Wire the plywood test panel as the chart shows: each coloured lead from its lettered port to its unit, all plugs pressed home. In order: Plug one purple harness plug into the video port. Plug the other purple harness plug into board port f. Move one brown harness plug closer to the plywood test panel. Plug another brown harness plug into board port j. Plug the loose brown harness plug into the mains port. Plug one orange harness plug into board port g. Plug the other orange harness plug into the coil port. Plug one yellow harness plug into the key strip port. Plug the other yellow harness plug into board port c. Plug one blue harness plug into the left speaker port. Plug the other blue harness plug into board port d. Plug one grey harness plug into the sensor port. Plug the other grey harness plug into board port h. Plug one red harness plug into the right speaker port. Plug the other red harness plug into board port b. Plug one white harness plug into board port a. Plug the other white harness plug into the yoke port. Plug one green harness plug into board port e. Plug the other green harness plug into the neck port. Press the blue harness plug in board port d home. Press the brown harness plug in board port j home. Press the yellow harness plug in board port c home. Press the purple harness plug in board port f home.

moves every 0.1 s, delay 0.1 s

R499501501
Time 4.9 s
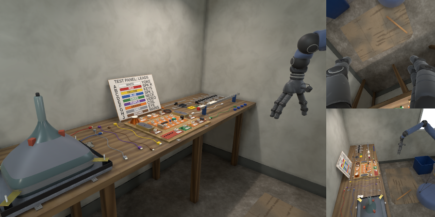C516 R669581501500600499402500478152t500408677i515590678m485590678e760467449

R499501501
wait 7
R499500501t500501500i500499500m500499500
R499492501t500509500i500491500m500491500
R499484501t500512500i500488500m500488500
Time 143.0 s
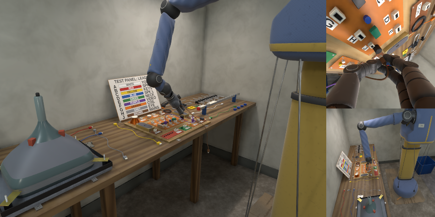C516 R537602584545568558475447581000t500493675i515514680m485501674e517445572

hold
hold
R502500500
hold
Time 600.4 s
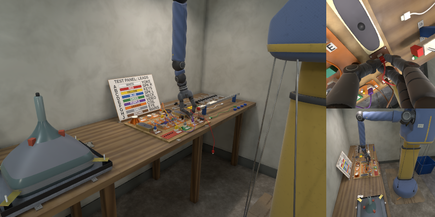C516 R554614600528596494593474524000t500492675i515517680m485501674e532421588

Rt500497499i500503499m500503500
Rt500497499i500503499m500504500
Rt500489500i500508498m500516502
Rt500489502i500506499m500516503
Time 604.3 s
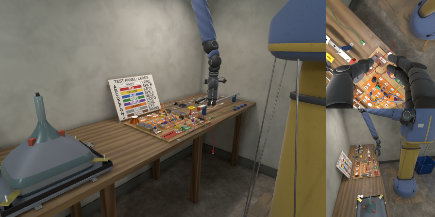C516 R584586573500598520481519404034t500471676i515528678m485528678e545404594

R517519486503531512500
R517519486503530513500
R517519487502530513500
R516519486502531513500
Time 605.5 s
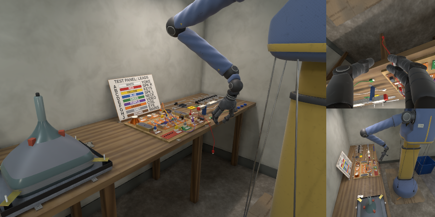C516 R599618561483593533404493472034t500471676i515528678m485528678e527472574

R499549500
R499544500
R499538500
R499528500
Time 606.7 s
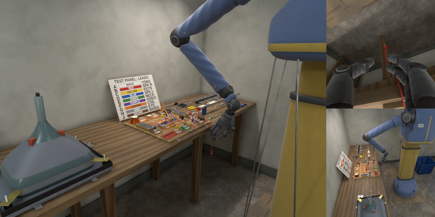C516 R598642561483593533404493472034t500471676i515528678m485528678e531485571

hold
hold
hold
R500505498500500501500t500499500i500501500m500501500
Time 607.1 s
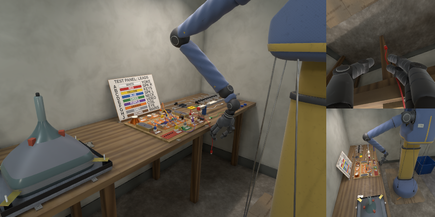C516 R598642561484593533404493472034t500471676i515528678m485528678e531485571

R499511497499500503500
R498519495498500505500e504520490
R496526495497500507500e506527486
R494531495497499507500
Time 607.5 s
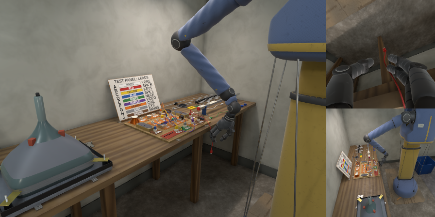C516 R597649560478593531405487472036t500470676i515529678m485528678e533493567

R493531499498499507500
R493527503498499505500
R493520505499500503500
R494512506
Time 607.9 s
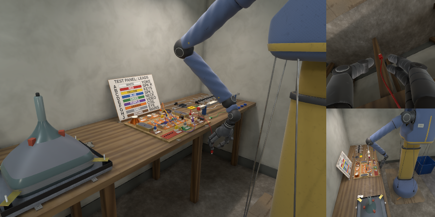C516 R594659560471592528406479471036t500470676i515529678m485528678e536501564

R496507505
hold
hold
hold
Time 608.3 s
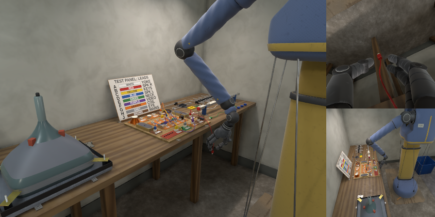C516 R592662562471591528406479472036t500470676i515529678m485528678e537502564

hold
hold
hold
R500503501500501500500t500501500i500498500m500499500
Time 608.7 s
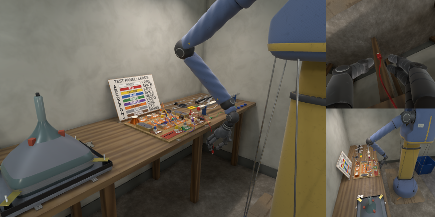C516 R592662562471591528406479472036t500470676i515529678m485528678e537502564

R499506503500502500500t500503499i500497499m500498499e498499500
R497509505500504500500t500501500i500499500m500501500
R496511506500505500500m500500501
R497509506501504500500m500500501
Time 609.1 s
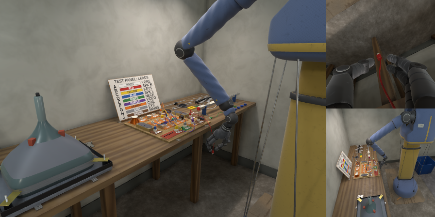C516 R591665564472591530405479476034t500471676i515528678m485528678e538502564

R498507504501503500500
hold
hold
R500500500
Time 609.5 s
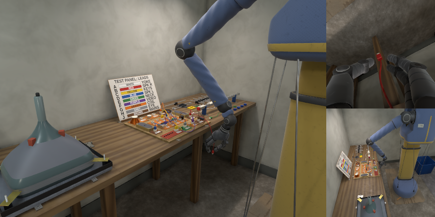C516 R590667565473591531405479479034t500471676i515528678m485528678e538502564

hold
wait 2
R501500499500502500500
R502500498500503500500
R503500497500504500500
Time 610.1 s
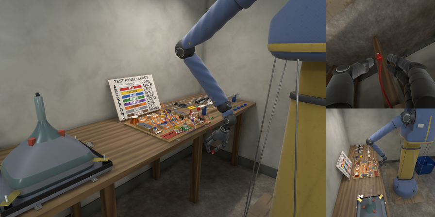C516 R591667565474591532404479481034t500471676i515528678m485528678e538502565

R502501497499504500500
hold
R501500499500501499500
R501500499
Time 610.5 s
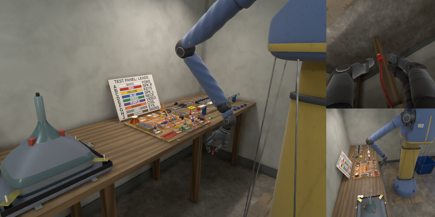C516 R591667564475592532403479485034t500471676i515528678m485528678e538501565

hold
Rt500504500i500496500m500495500
R500502499t500502499i500498499m500498499
R500503499t500506499i500495499m500495499
R501503500500499501500t500501500i500499500m500499500
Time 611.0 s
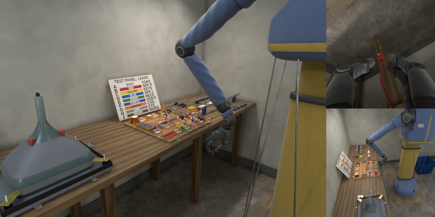C516 R591667564476592532403480485029t500474676i515525678m485525678e539501565

R501502500t500504499i500497499m500496499
Rt500500501i500499501m500500501
R500501500501500500500t500502500i500498500m500498500
Rt500501501i500499501
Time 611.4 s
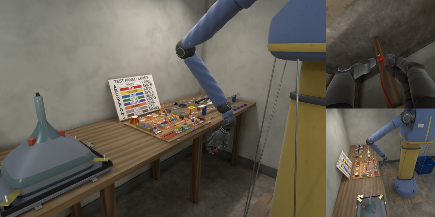C516 R591667564475591532404479484024t500476676i515523678m485523678e539502565

Rt500504500i500495500m500495500
hold
Rt500504500i500495500m500496500
Rt500504500i500495500m500495500
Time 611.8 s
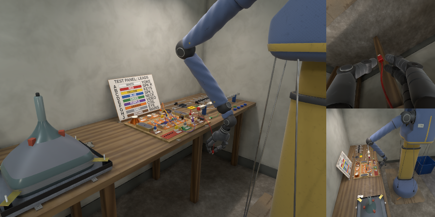C516 R591668564475591532403479484016t500480676i515519678m485519678e539502565

Ri500495500m500495500
Rt500504500i500495500m500495500
Rt500504500i500495500m500495500
Rt500501500i500498500m500495500
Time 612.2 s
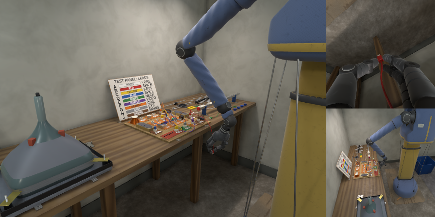C516 R591668564475591532403479484007t500484676i515514678m485513678e539502565

Rt500498500i500500499m500495500
Rt500501500i500498499m500500499
Rt500506498i500495498m500498498
Rt500511496i500492497m500496497
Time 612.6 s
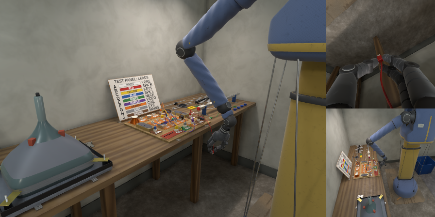C516 R591668564475591532403479484005t500484677i515514678m485509677e539502565

Rt500512495i500490496m500493497
Ri500489496
Rt500509496m500497499
Rt500508497
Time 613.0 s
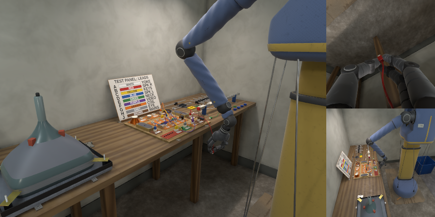C516 R591668564475591532403479484000t500487675i515514678m485503674e539502565

Ri500488496
hold
Rt500511495i500486494m500497499
R501496498t500519490i500479491m500491496
